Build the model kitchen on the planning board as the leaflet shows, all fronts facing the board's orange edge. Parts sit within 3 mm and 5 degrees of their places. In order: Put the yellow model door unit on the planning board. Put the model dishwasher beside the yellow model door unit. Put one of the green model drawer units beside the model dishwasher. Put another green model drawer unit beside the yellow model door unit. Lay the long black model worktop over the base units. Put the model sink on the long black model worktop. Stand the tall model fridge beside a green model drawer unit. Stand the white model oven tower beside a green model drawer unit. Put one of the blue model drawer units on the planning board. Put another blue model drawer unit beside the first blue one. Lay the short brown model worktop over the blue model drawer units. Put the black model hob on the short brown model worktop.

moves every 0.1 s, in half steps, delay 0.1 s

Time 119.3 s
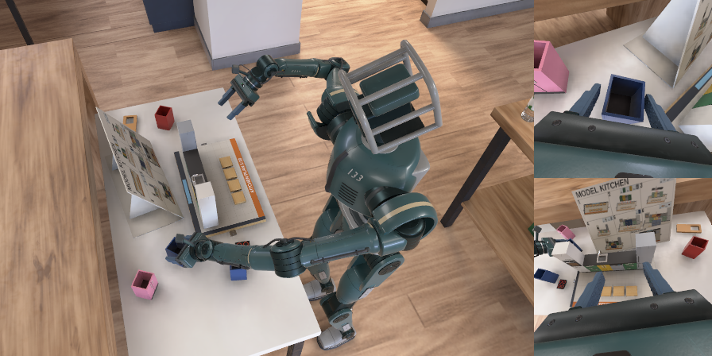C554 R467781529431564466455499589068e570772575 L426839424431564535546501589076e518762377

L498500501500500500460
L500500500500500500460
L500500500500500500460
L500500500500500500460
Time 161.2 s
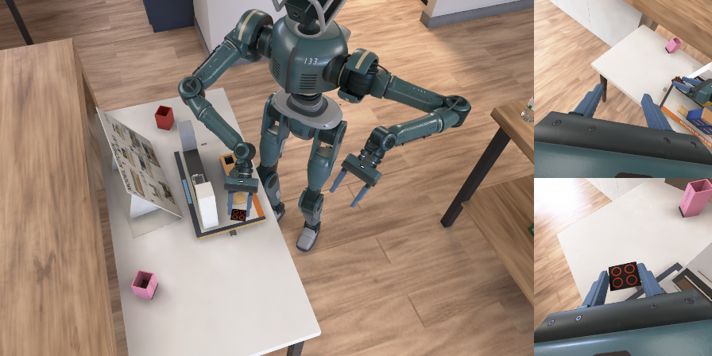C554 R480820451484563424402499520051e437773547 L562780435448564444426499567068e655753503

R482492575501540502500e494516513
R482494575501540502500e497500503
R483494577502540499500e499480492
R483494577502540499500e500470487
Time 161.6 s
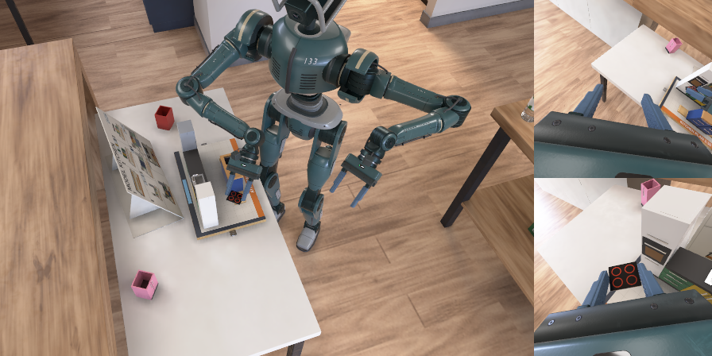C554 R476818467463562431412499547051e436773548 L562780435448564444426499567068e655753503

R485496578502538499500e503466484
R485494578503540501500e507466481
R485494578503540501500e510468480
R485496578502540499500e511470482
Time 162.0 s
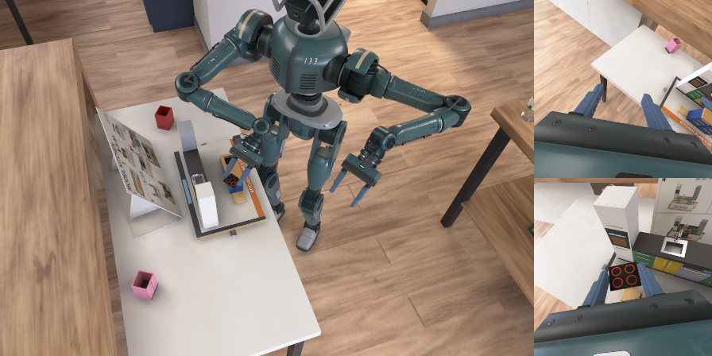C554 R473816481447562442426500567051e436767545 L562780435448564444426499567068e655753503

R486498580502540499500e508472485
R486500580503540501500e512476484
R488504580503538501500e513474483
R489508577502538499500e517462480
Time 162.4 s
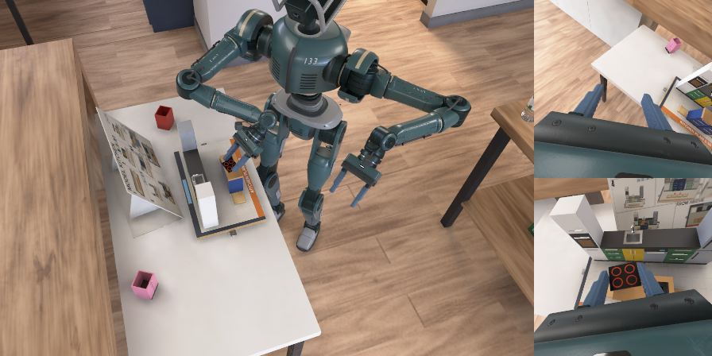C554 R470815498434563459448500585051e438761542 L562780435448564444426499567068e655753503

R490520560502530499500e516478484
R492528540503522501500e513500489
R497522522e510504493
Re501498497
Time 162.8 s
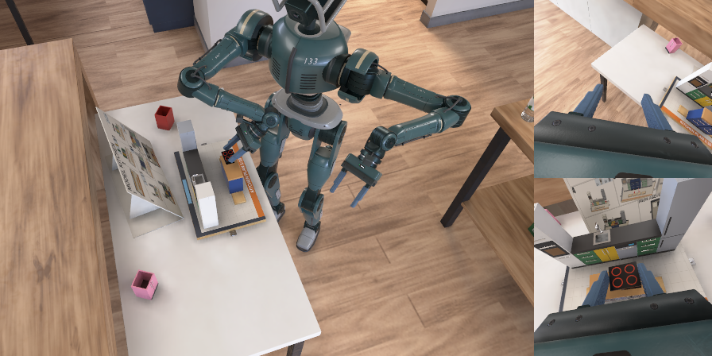C554 R468819511426562475467500595051e440757539 L562780435448564444426499567068e655753503

hold
hold
R500512500497502499500
R501524502e505504496
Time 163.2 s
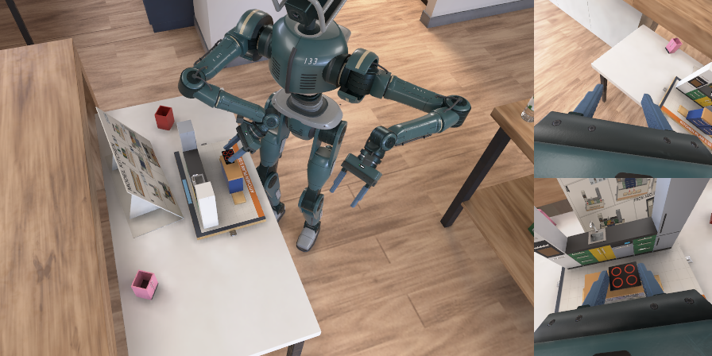C554 R468820512426563476469500595051e441758539 L562780435448564444426499567068e655753503

R501524502e511494490
R500520500e510490491
R500518500
R500516500
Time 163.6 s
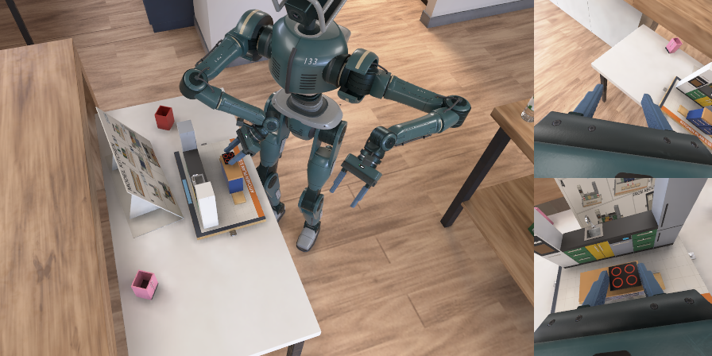C554 R468825512426563476469501595051e443757537 L562780435448564444426499567068e655753503

hold
R500506500499500498500
hold
hold
R500506500499500498515
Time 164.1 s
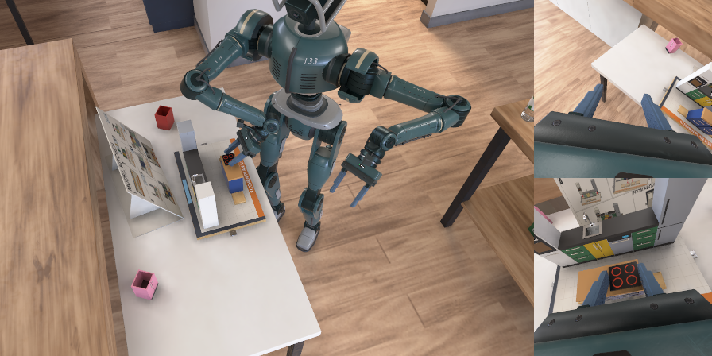C554 R468826512426562475469501595051e443758537 L562780435448564444426499567068e655753503

hold
hold
hold
R510498505
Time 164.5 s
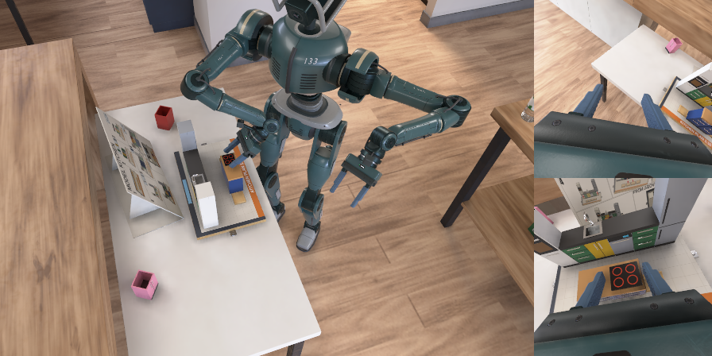C554 R468826512426562475469502595066e443758537 L562780435448564444426499567068e655753503

R529486512e518494486
R542460514e536466474
R545430515e543424469 Le499496498
R552414517e553400470
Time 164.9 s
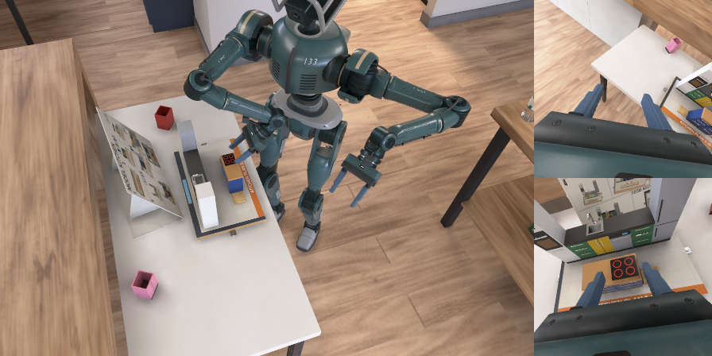C554 R476817514426563475469502595066e449750533 L562780435448564443426499567068e655753503

R562418522e569400473
R566432523e579406479
R557450520e574420489
R536470514e549446497
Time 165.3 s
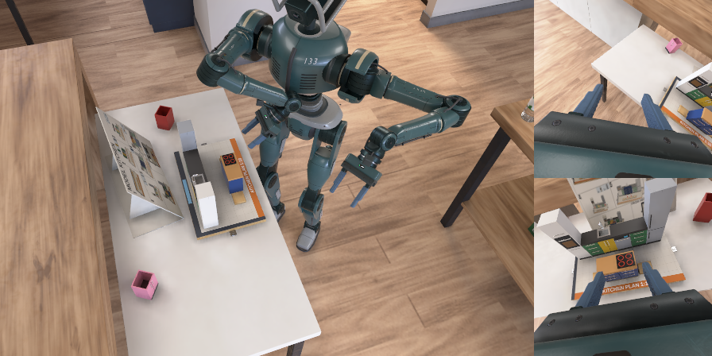C554 R489803519426563475469502595066e465730528 L562780435448564443426499567068e655753503

R514488506e525476500
R503498501502500499500
hold
hold
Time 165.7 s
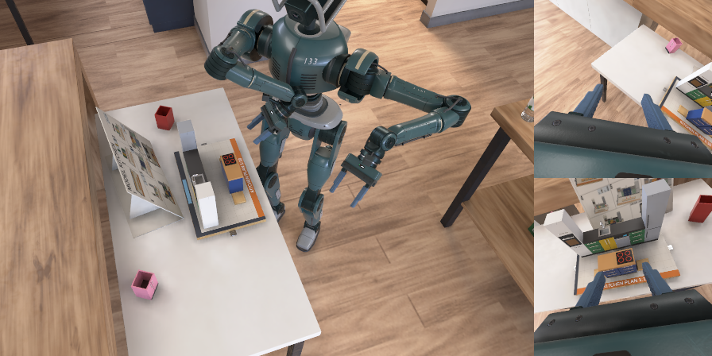C554 R491801520426563475469501595066e468727528 L562780435448564444426499567068e655753503

hold
hold
hold
hold
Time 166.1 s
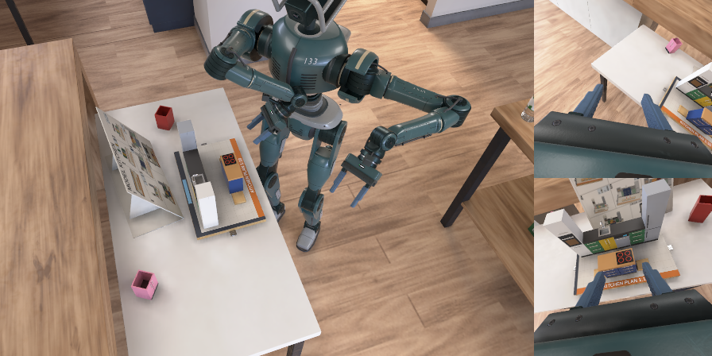C554 R491801520426563476469501595066e468727528 L562780435448564444426499567068e655753503

hold
hold
hold
hold
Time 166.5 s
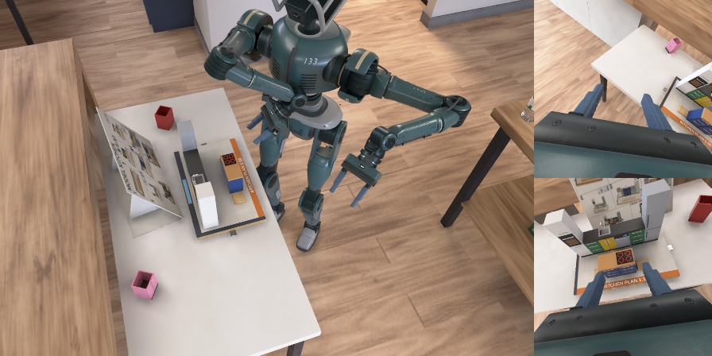C554 R491801520426563476469501595066e468727528 L562780435448564444426499567068e655753503

done
